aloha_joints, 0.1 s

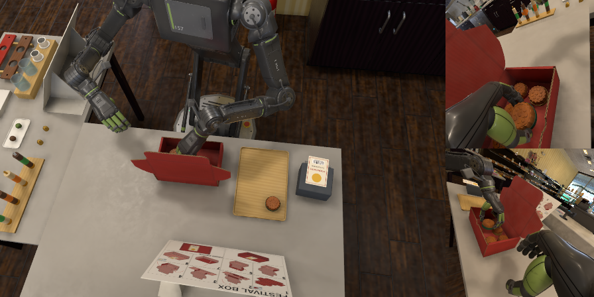R joints 16 40 -7 113 79 -76 -20, 428 -183 955, -3 32 -95, 63 74 23, 57, tips 15 11 124, 21 83 125, 4 83 125, -12 83 121, -27 85 109. L joints 27 30 -42 110 39 -73 14, 439 75 853, -8 -5 -100, -80 60 4, 49, tips 15 -16 124, 24 -80 125, 6 -80 125, -10 -42 56, -22 -42 51. Torso joints 460. Base. Camera 917 401 2011, -41 -16 -90, -29 96 -4
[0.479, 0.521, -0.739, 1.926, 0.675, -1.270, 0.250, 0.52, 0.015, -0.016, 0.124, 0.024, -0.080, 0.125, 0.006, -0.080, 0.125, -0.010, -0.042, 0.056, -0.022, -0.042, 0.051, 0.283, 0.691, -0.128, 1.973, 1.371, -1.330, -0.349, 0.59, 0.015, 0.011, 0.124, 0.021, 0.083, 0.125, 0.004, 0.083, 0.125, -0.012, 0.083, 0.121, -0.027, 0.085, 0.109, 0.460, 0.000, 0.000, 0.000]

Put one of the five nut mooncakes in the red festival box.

[0.429, 0.515, -0.756, 1.861, 0.644, -1.173, 0.215, 0.36, 0.016, -0.030, 0.123, 0.023, -0.073, 0.125, 0.006, -0.072, 0.123, -0.011, -0.041, 0.057, -0.021, -0.041, 0.051, 0.283, 0.691, -0.128, 1.972, 1.371, -1.330, -0.349, 0.59, 0.015, 0.011, 0.124, 0.021, 0.083, 0.125, 0.004, 0.083, 0.125, -0.012, 0.082, 0.122, -0.027, 0.085, 0.109, 0.460, 0.000, 0.000, 0.000]
